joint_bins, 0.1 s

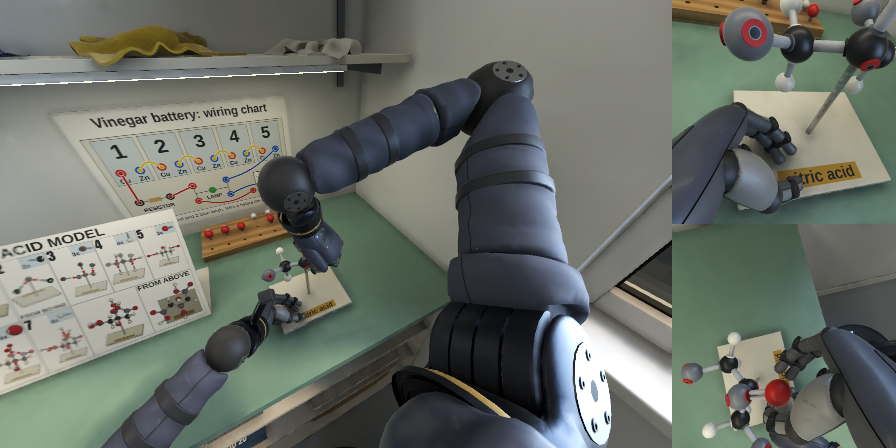R joints 137 49 -124 133 104 -89 -133, 403 -244 241, 62 2 -78, -66 -53 -54, 39, tips 14 20 124, 23 73 125, 6 74 125, -10 40 66, -21 40 59. L joints 44 11 -75 101 27 -53 93, 420 -198 34, -25 -70 -67, -97 19 15, 20, tips 15 -28 124, 24 -65 126, 6 -62 123, -10 -40 66, -21 -39 59. Torso joints 709. Base. Head -42 38. Camera 110 -55 584, 59 -53 -62, -67 -74 0

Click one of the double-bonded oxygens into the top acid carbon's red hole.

128 128 128 128 128 128 128 103 128 128 128 128 128 128 128 128 128 128 128 128 128 128 128 128 128 128 128 128 128 128 92 128 128 128 128 128 128 128 128 128 128 128 128 128 128 128 128 128 128 128 128 128
